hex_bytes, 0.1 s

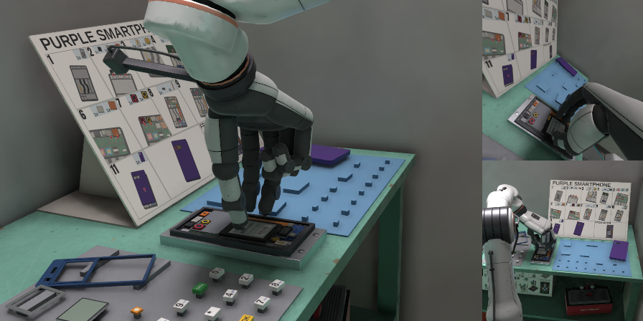R -5 281 695, 0 100 0, 44 0 90, 29, tips 22 41 177, 33 92 178, 9 92 178, -14 57 94, -30 56 85. Base. Camera 1098, -2 30 95, 100 5 0

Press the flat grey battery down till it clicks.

80580081E800800800C7A800800800800800800800800800800800800800800800800800800
